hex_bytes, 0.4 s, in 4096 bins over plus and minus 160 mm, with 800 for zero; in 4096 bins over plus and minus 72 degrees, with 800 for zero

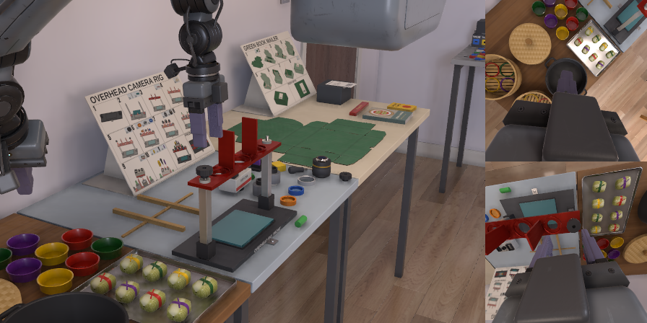R -71 414 1240, 5 100 -1, -44 1 -90, 58. L -325 362 863, -6 83 56, 99 0 11, 0. Base. Camera 1480, 0 35 93, 100 0 0

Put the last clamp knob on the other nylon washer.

91C3435B084E817777616800800800800800800FF1800800800
